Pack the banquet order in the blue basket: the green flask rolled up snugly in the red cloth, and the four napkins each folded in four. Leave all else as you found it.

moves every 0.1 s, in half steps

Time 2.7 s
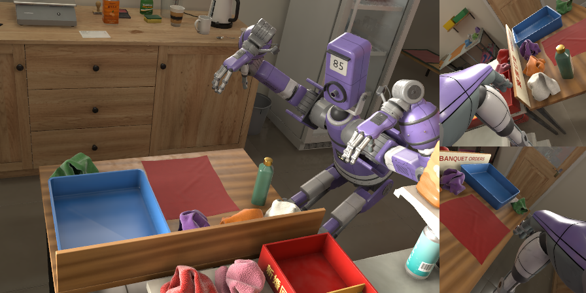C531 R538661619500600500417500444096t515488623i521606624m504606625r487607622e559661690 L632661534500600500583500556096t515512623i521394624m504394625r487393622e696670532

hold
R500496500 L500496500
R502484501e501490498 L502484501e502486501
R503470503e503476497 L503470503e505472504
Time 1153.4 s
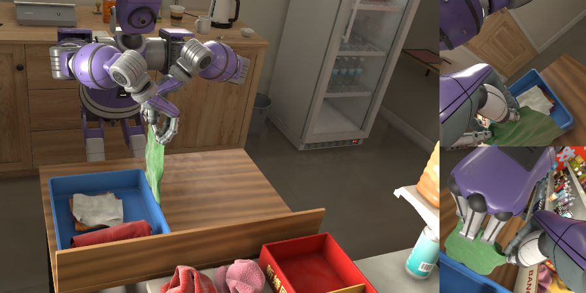C531 R484658515500600490593504537000t514543624i523554627m504545624r488547621e413631555 L476657535500599488593504537000t512463626i517450625m504449627r487453621e534638605

R453504481499500504500 L453500481499500504500e472492481
R453504481499500504500 L455502482
R456506480 L456504480497500503500
R456506480499500504500 L456506480499498504500
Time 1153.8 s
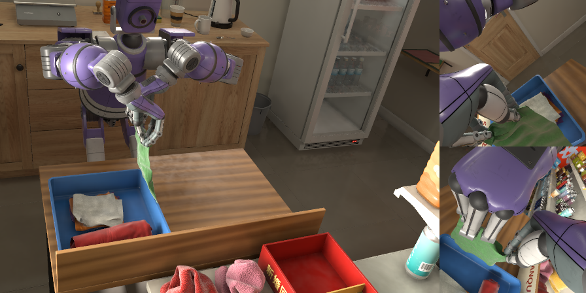C531 R474659511497599489593506537000t514543624i523554627m504545624r488547621e407631554 L466657531498599488593506537000t512463626i517450625m504449627r487453621e528637601

R458508482499500504500e479494500 L456508480499500504500
R458508482499500504500e477496502 L456510483497500503500
R455508482497500503500 L456510483497500503500
R456510483499500504500 L458510482499500504500
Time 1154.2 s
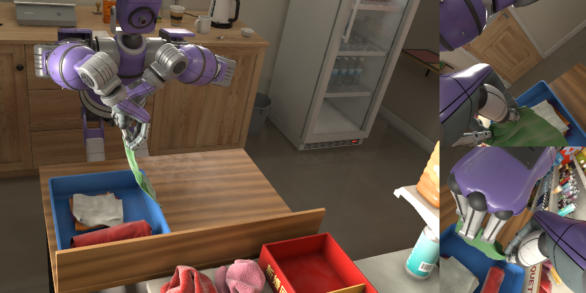C531 R465661507495599488592509537000t514544624i523554627m504545624r488547621e402631553 L457659527496599487592509537000t512463626i517450625m504449627r487453621e522638597

R459512483499500504500 L460510482499500504500
R462512483 L461512484497500503500e475500489
R462510483497500503500 L461512484497500503500
R462510486499500504500 L463510484497500503500
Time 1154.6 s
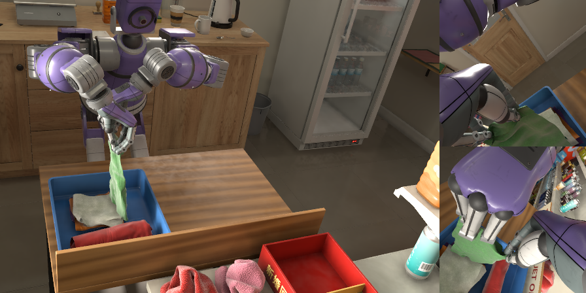C531 R457663503492599487592512537000t514544624i523554627m504545624r488547621e398632553 L449661524493599486592512537000t512463626i517450625m504449627r487453621e516638594

R464512487499500504500 L465512485498500506500
R465512485499500504500 L465512485
R468512485499500504500 L466514487499500504500
R466514487499500504500 L464514487497500503500
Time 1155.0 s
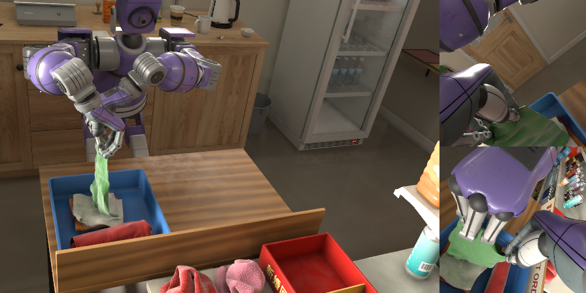C531 R450665500489599487592515537000t514544624i523554627m504545624r488547621e395634553 L441664521490598485592515537000t512463626i517450625m504449627r487453621e511641592

R466516487499500504500 L469516487497498503500
R468516488496500505500 L468516488499500504500e481500494
R472514489e484500500 L472516489499500504500e481492497
R475514489499500504500 L472514489496500505500e484488497
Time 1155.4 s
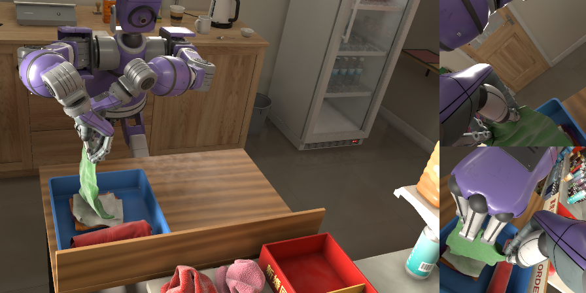C531 R443668498487598485591518537000t514544624i523554627m504545624r488547621e391634553 L435667518487598484591518537000t512463626i517450625m504449627r487453621e506641590

R475516489 L475516489e483498496
R477512490497500503500 L475512489499500504500e480498496
R475518492 L477518490
R477518490500500503500 L477518490499500504500
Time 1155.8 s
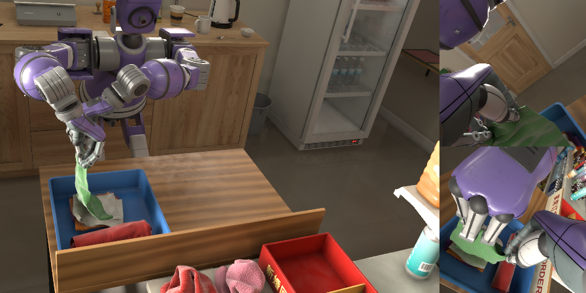C531 R438672496485598484591520536000t514544624i523554627m504545624r488547621e389635553 L430670516485597483591520537000t512463626i517450625m504449627r487453621e502641589

R479518490500500503500 L478518492
R484518494 L485520493
R484520494497500503500 L485520495499500502500
R488520495 L488522495
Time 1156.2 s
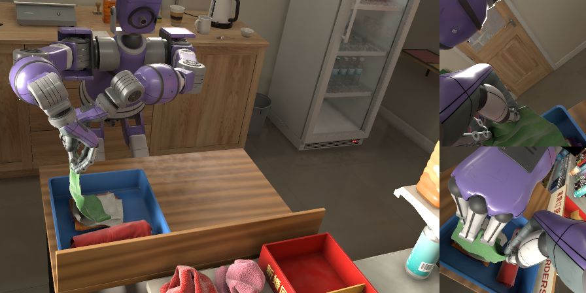C531 R434675494483597484591522536000t514544624i523554627m504545624r488547621e388637552 L426674515484597482590522537000t512463626i517450625m504449627r487453621e499644588

R491524495 L490524496499500502500
R493526496 L493526496499500502500
R491528498500500503500 L493528496499500502500
R494528498 L494530498
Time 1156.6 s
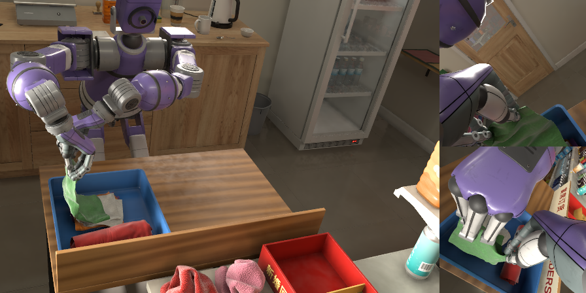C531 R432681493482597483590523536000t514544624i523554627m504545624r488547621e386640552 L424680514483597481590523536000t512463626i517450625m504449627r487453621e498647588

R496528499 L496528499499500502500
R498526499 L497528500
R500524500 L500528500
R500524500 L500524500
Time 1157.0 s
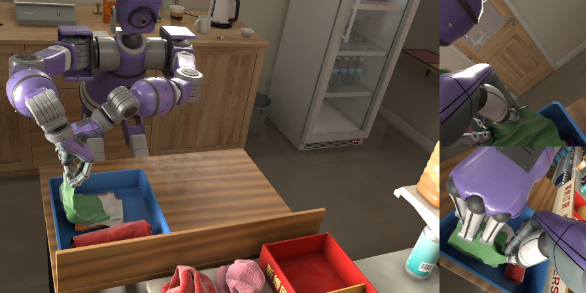C531 R431686493481597483590524536000t514544624i523554627m504545624r488547621e385643552 L423685514482596481590524536000t512463626i517450625m504449627r487453621e499651588

R500524500 L502524501
R502524501 L502524501
R502522501 L503524500e504506501
R503522500 L503524500
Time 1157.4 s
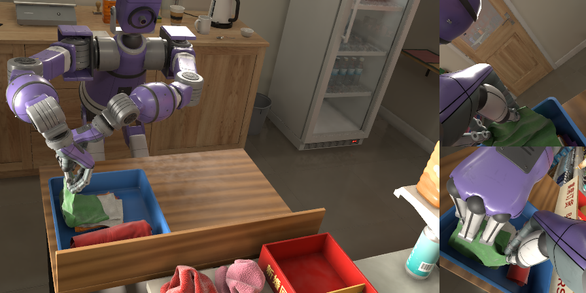C531 R432691493481597483590524536000t514544624i523554627m504545624r488547621e384645552 L424690514482596481590524536000t512463626i517450625m504449627r487453621e499653588

R503520500 L504520501
R503514503 L503514503
hold
hold
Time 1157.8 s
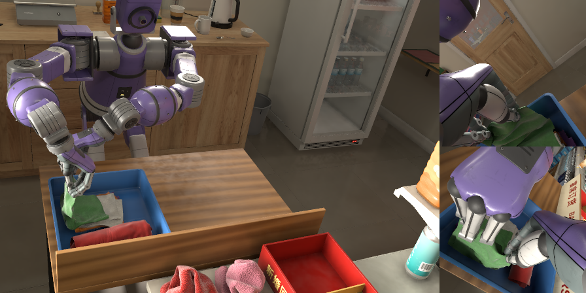C531 R432694494481597483590524536000t514544624i523554627m504545624r488547621e384646552 L424693514482596481590524536000t512463626i517450625m504449627r487453621e500654588

hold
hold
R504488501 L504486501
R509474502 L509474502
R512466505 L512466505
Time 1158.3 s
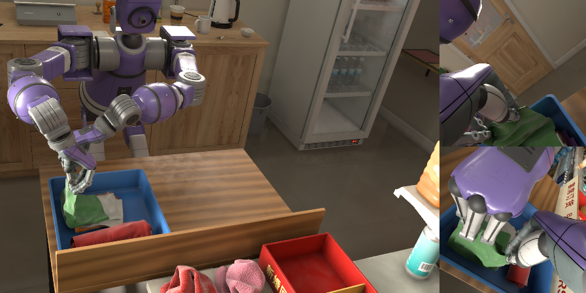C531 R433691494481597483590524536000t514544624i523554627m504545624r488547621e384645552 L425690514482596481590524536000t512463626i517450625m504449627r487453621e501653588

R513466506e506478502 L512468508501500498500e508490499
R515466507 L513466506e510476501
R515466507500500497500 L515464505501500498500
R515466507 L516464506
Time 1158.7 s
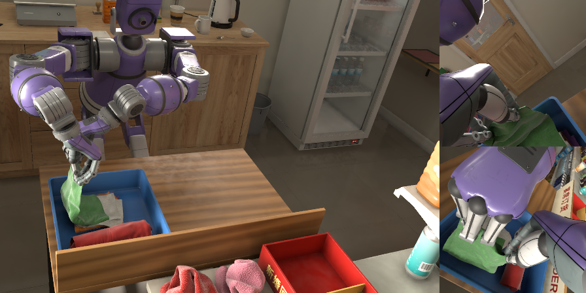C531 R436684495482597483590523536000t514544624i523554627m504545624r488547621e386642552 L428683516483597481590523536000t512463626i517450625m504449627r487453621e504649589

R516462506 L516462509501500498500
R518462507501500498500 L519460509
R519460509 L519460509501500498500
R521460510501500498500 L519460509501500498500
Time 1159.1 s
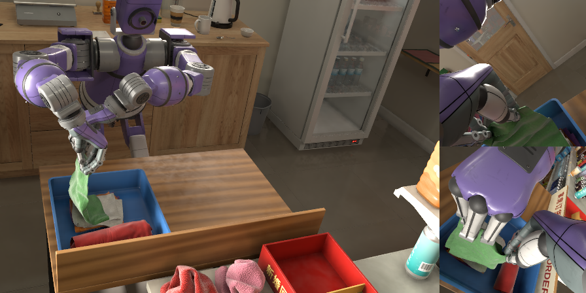C531 R440676497483597484591522536000t514544624i523554627m504545624r488547621e388639552 L432675517484597482591522537000t512463626i517450625m504449627r487453621e507644590

R522458508501500498500e521474503 L521458510503500497500
R523460510501500498500 L523460510
R523460510501500496500 L523460510500500497500
R525466511 L525464511
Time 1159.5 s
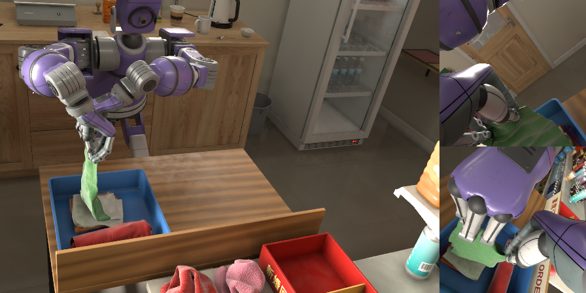C531 R445668499486598485591519537000t514544624i523554627m504545624r488547621e392634553 L437666519486597483591520537000t512463626i517450625m504449627r487453621e509640591

R525464511 L525462511501500498500
R526464512501500498500 L526462512503500497500
R526464512 L526464512e514470512
R528466511501500496500 L528464511501500496500e512476510
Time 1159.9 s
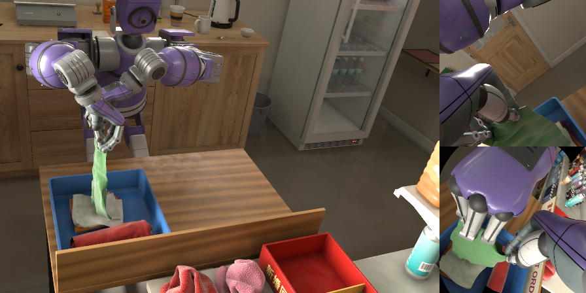C531 R450660501487598485591518537000t514544624i523554627m504545624r488547621e397631553 L442659522488598483591518537000t512463626i517450625m504449627r487453621e513635594

R528468511 L528468511e514478512
R528474511 L529472512e516486509
R529480512501500498500 L529480512501500498500e518488510
R529486512 L526486512503500497500
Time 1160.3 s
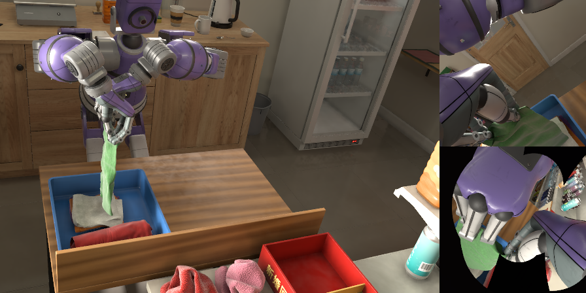C531 R456655504489598486592516537000t514544624i523554627m504545624r488547621e402628554 L448654524489598484591516537000t512463626i517450625m504449627r487453621e516632596

R526492512501500498500 L528492511
R526496512500500497500 L528498511501500498500
R529498512501500496500 L529498512501500498500
R529498509 L526498512500500497500
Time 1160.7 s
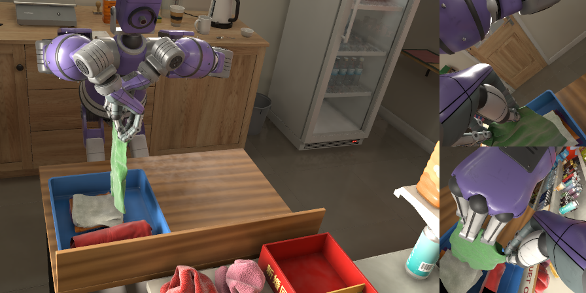C531 R461654506490599486592514537000t514544624i523554627m504545624r488547621e404628555 L453653526490598485592515537000t512463626i517450625m504449627r487453621e520631598

R526498509501500498500 L528498511500500497500
R525500511 L526500509
R523500510500500497500 L523500510503500497500
R520500507 L519500509
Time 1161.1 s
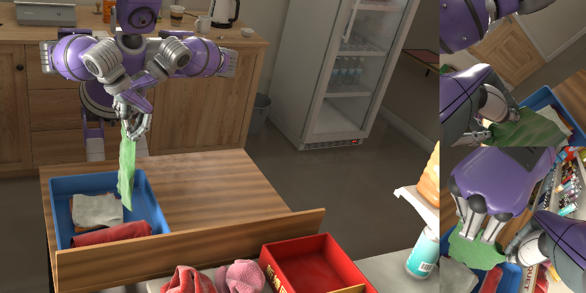C531 R467654508492599487592513537000t514544624i523554627m504545624r488547621e406628555 L459653529493599486592512537000t512463626i517450625m504449627r487453621e524631600

R518502507503500497500 L518500507
R516504506e507496504 L516504506501500498500
R515506505 L515506505
R512508505 L512510505
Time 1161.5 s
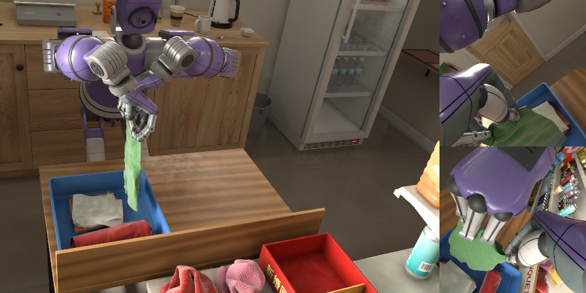C531 R470655510492599488592512537000t514544624i523554627m504545624r488547621e408627555 L462653530493599486592511537000t512463626i517450625m504449627r487453621e526632601

R512512505500500497500 L512512505
R510514504 L510514504501500498500
R507514504 L507514504
R503510503 Le505496504
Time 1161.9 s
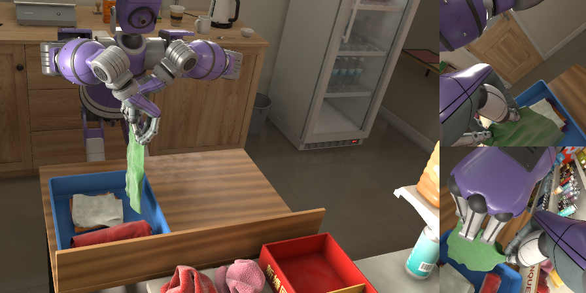C531 R472658510493599488592511537000t514544624i523554627m504545624r488547621e407629555 L464656531494599487592511537000t512463626i517450625m504449627r487453621e528633602

hold
R500500500
hold
hold
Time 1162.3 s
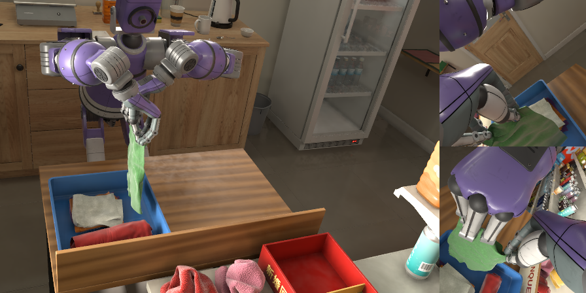C531 R472658511494599488592511537000t514544624i523554627m504545624r488547621e407629554 L464656531494599487592511537000t512463626i517450625m504449627r487453621e529632602

hold
L500500500
hold
hold
hold
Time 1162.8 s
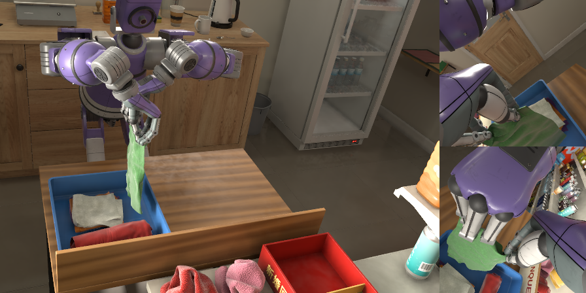C531 R472658511494599488592511537000t514544624i523554627m504545624r488547621e407629554 L464656531494599487592511537000t512463626i517450625m504449627r487453621e529632602

hold
hold
R493504496 L494506498
R487510494 L488510495499500502500
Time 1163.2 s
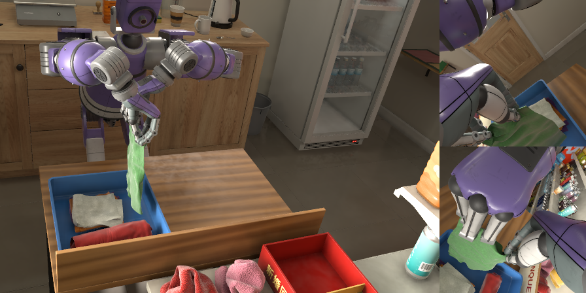C531 R471658510493599488592511537000t514544624i523554627m504545624r488547621e406629554 L464657531494599486592511537000t512463626i517450625m504449627r487453621e529633602

R482514493499500502500 L482514493
R482512493 L481512491
R482512493500498503500 L482512493499500502500
R480512493 L480512493
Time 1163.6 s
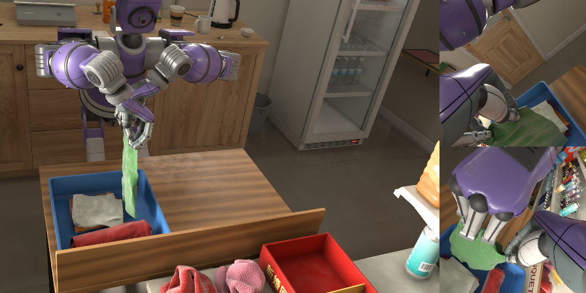C531 R468661509492599487592512538000t514544624i523554627m504545624r488547621e404631554 L460659529493599486592512537000t512463626i517450625m504449627r487453621e527634601

R480512493500500503500 L480512493499500502500
R478512492 L478512492499500502500
R478512492497500503500 L478512492499500504500
R477512490 L477512490
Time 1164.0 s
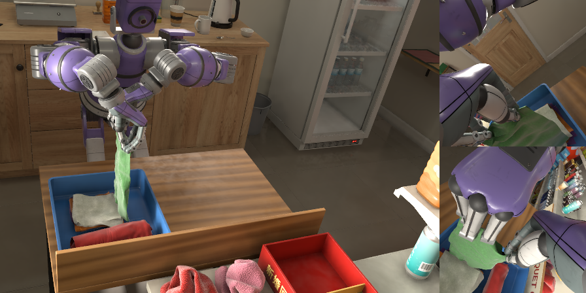C531 R463663507491599486592514537000t514544624i523554627m504545624r488547621e400632553 L455662527491598485592514537000t512463626i517450625m504449627r487453621e525636599

R477512490 L477512490
R477512490500500503500 L477512490499500502500
R478514492499500504500 L477514490497500503500
R478516492 L479516490
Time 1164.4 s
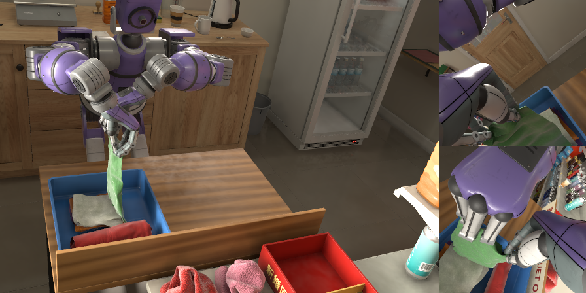C531 R458666505489598486591516537000t514544624i523554627m504545624r488547621e398633553 L450665525490598484592516537000t512463626i517450625m504449627r487453621e522638597

R477518490500500503500 L478518492499500504500e490506494
R475518489500500503500 L477518490
R477518490497500503500 L477518490497500503500
R477518490497500503500e483498501 L477520490
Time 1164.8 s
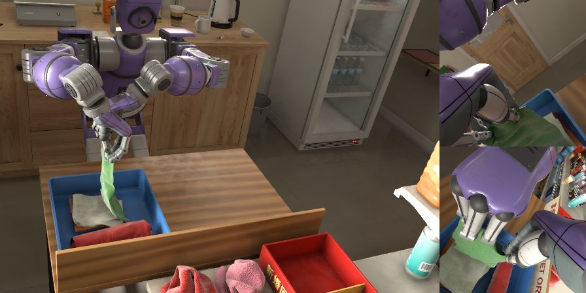C531 R453670503487598485591518537000t514544624i523554627m504545624r488547621e395635552 L445669523487598483591518537000t512463626i517450625m504449627r487453621e519639595

R477520490e484504500 L478522492499500502500
R479520490500500503500e489508501 L478522492499500504500
R481524491500500503500e490508499 L478524492
R479522490497500503500e489506498 L479524490
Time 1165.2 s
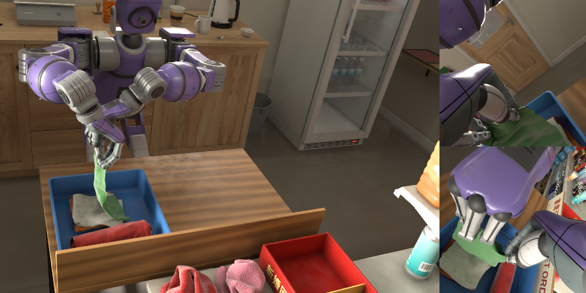C531 R449674501485598485591520537000t514544624i523554627m504545624r488547621e392636552 L441673521485597483591520537000t512463626i517450625m504449627r487453621e516642593

R478524492497500503500 L479524490499500502500
R481524491 L479522490497500503500
R481526491500500503500 L481524491499500504500
R482524493500500503500 L484524494
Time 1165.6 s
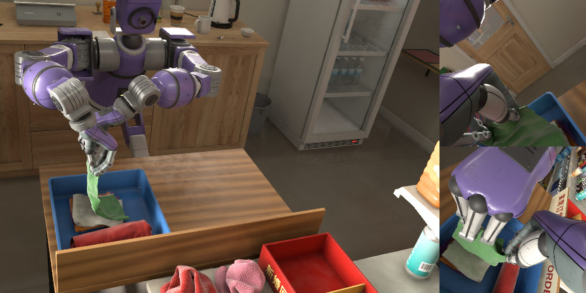C531 R445679499483597484590522537000t514544624i523554627m504545624r488547621e389638552 L437678519484597482590522537000t512463626i517450625m504449627r487453621e513646592

R484522494 L484524494499500502500
R484522494499500502500 L482524493499500502500
R485524493 L484524494
R485524493499500502500 L487524494
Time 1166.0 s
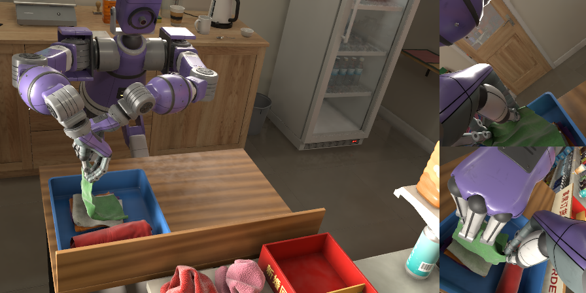C531 R441684498482597483590523537000t514544624i523554627m504545624r488547621e387641552 L433683518483597482590523536000t512463626i517450625m504449627r487453621e511649591

R487522494 L487522494499500502500
R487520497499500502500 L487522494
R488522495 L488522495e490506496
R488522495 L490524496
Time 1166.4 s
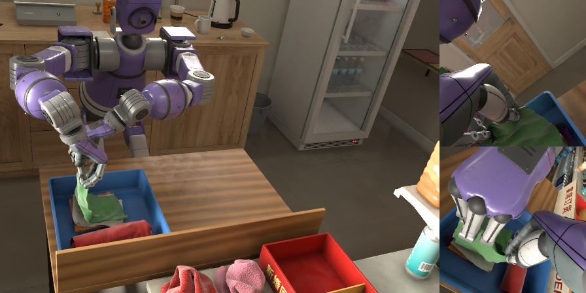C531 R439689497481597483590524537000t514544624i523554627m504545624r488547621e386643552 L431688517482597481590524536000t512463626i517450625m504449627r487453621e508652590

R491520495 L490520496
R493520496 L491524498
R493520496 L493520496
R494520498 L495520496
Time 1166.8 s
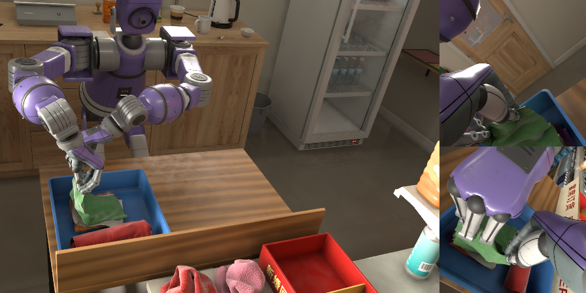C531 R437693496481597483590524536000t514544624i523554627m504545624r488547621e385645552 L429692516482597481590524536000t512463626i517450625m504449627r487453621e507654589

R497512497 L497512497
hold
R500500500
hold
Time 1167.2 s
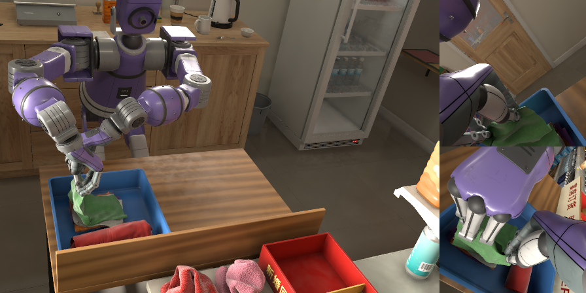C531 R437694496481597483590524537000t514544624i523554627m504545624r488547621e384646552 L429693516482597481590524536000t512463626i517450625m504449627r487453621e506655589

hold
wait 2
R513502503503500497500 L513504503503500497500
R525506508504500493500 L523508507504500493500
R529510509505500488500 L530510508504500490500
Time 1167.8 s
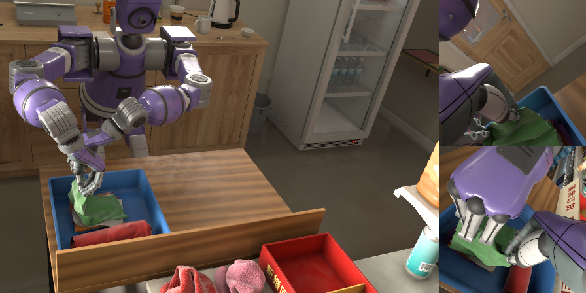C531 R439695496484597484590521537000t514544624i523554627m504545624r488547621e385647551 L431694517484597482591521536000t512463626i517450625m504449627r487453621e507654589

R528512508505500488500 L529512509505500488500
R526512507505500488500e506506500 L526514509505500488500
R525516508504500490500 L525518508505500488500
R525518508504500490500 L526520507505500491500
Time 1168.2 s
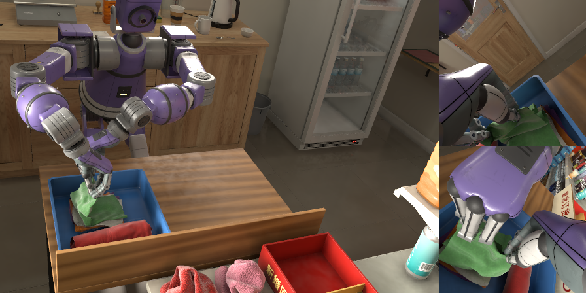C531 R445697498492599487592513537000t514544624i523554627m504545624r488547621e386648551 L437697519492599485592513537000t512463626i517450625m504449627r487453621e509652590

R523524507504500490500 L526524507505500491500
R522520506504500490500 L523520507504500490500
R522520506504500490500 L520520507504500490500
R519520506502500491500 L519522506504500493500
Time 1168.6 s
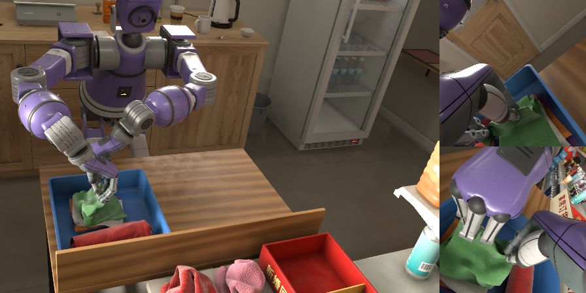C531 R450702500498599490593505537000t514544624i523554627m504545624r488547621e387652551 L442701520499599488593505537000t512463626i517450625m504449627r487453621e511653591

R519522506504500493500 L522524506504500493500
R517522504504500493500 L519522506502500491500
R517522504504500493500 L519520506502500491500
R513520503502500491500 L515520505504500493500
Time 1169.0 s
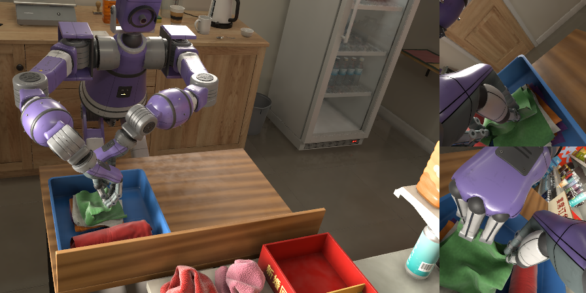C531 R454706501504600492593499538000t514544624i523554627m504545624r488547621e388656551 L447706521505599490593499537000t512463626i517450625m504449627r487453621e512654591

R512518505502500491500 L515520505504500493500e500498497
R510518504502500494500e500510500 L512518505502500494500e501494498
R509516505502500494500 L512516505502500494500
R510512504502500494500 L510514504502500494500
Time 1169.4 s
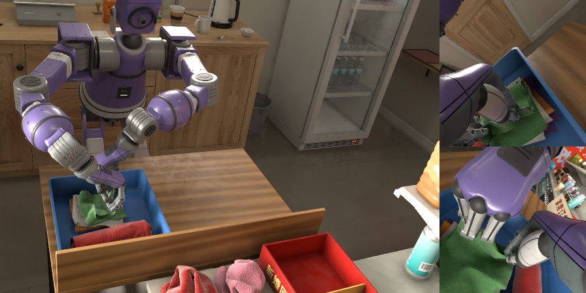C531 R457709502509599494592494538000t514544624i523554627m504545624r488547621e388658551 L450710522509599492593495537000t512463626i517450625m504449627r487453621e513653591

R507518504502500494500 L507518504502500494500
R507514501502500494500 L506516502502500494500
R506512502 L506514502502500494500
L504510501
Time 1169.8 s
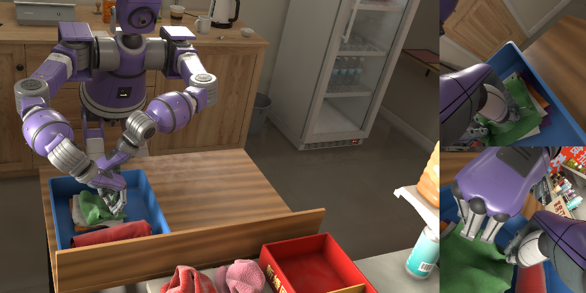C531 R458713502512599496592490537000t514544624i523554627m504545624r488547621e388661551 L451713523513599494592490537000t512463626i517450625m504449627r487453621e512654591

R502502501500500497500 L502504501
hold
R500500500500500500500
hold
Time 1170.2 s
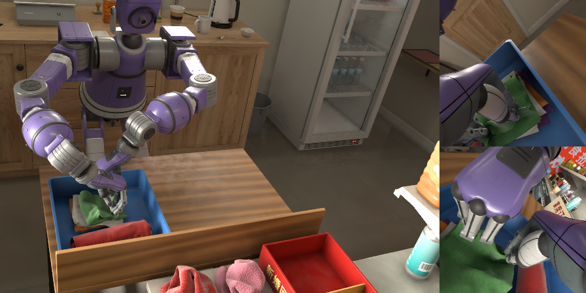C531 R458713503513599496592489537000t514544624i523554627m504545624r488547621e388662551 L451714523514599494592489537000t512463626i517450625m504449627r487453621e512654591

Rt503519492m500497498 Lt505473490m501508495
Rt502508496i498494497m500506500r499508502 Lt504485494i503506498m500500497r500492501
Rt501489500i499512500m499518502r499518502 Lt504504498i503489501m500486499r499483502
Rt501477501i499513499m499527502r500525500 Lt503516498i503477500m500480499r500476501
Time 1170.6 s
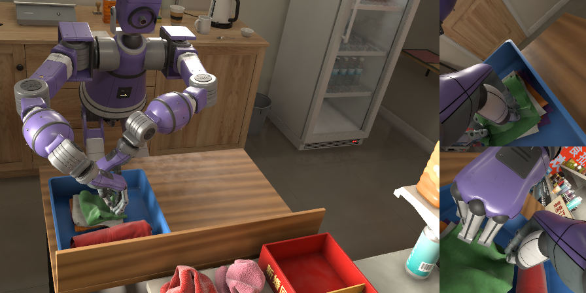C531 R458713503513599496592490537000t515544623i522557627m504551624r487555623e388661551 L451713523514599494592489537001t513463625i520448626m504445625r487445622e512654591

Rt500473501i499519499m500522502r501520500 Lt502520499i501476499m500483499r501484500
Rt500484500i499512499m501514499r501511499 Lt500515500m500488500r501491499
Rm501505499 Lt500505500i500495500r501495499
Rt500499500i500501500
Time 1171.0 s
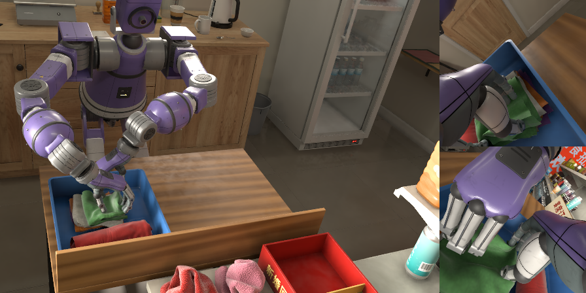C531 R458713502513599496592490537040t515519624i521574625m504574625r488575622e388661551 L451713523514599494592489537041t515481624i521425625m504426625r488428622e512654591

hold
hold
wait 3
L500498500
R500498500
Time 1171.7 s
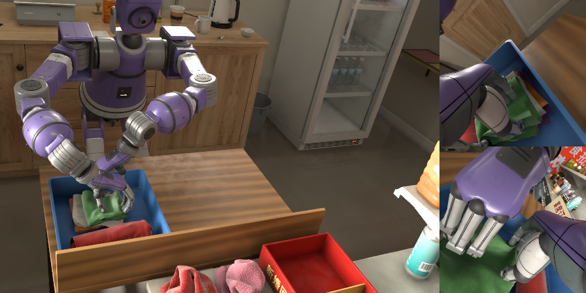C531 R458713503513599496592490537040t515519624i521575626m504574625r488575622e388661551 L451713523514599494592489537040t515481624i521426626m504425625r488425622e512654591

L500498500
R500496500 L500498500
L500496500
R500494500 L500494500
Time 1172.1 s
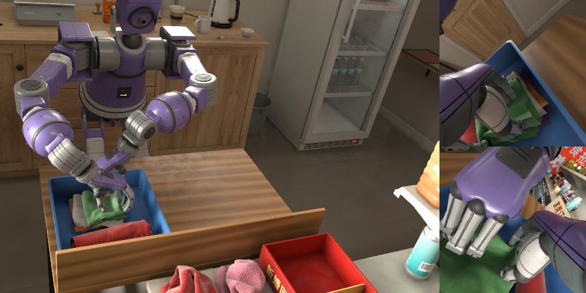C531 R458712503513599496592490537040t515519624i521575626m504574625r488575622e388661551 L451713523514599494592489537040t515481624i521426626m504425625r488425622e512654591

R500492500 L500492500
R498490499 L500490500
R498488499 L498486499
R498482499 L498482499
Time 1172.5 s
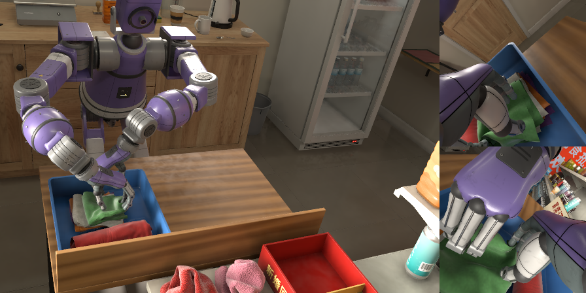C531 R458710502513599496592490537040t515519624i521575626m504574625r488575622e388660551 L451710523514599494592490537040t515481624i521426626m504425625r488425622e512653591

R497476500 L496476499
R496472499 L496472499
R494470498 L496470499
R496468499 L497468497
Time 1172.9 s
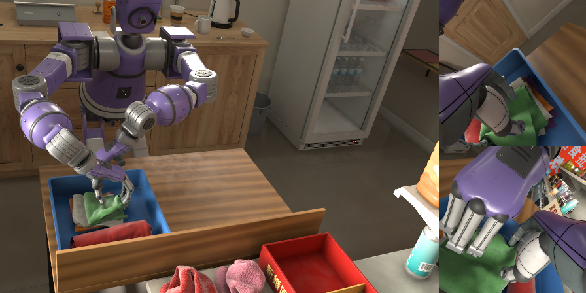C531 R457705502513599496592490537040t515519624i521575626m504574625r488575622e387658551 L450705523514599494592490537040t515481624i521426626m504425625r488425622e511651591

R497466497 L497466497
R498468499 L496468499
R500480500 L497482500
L500494500
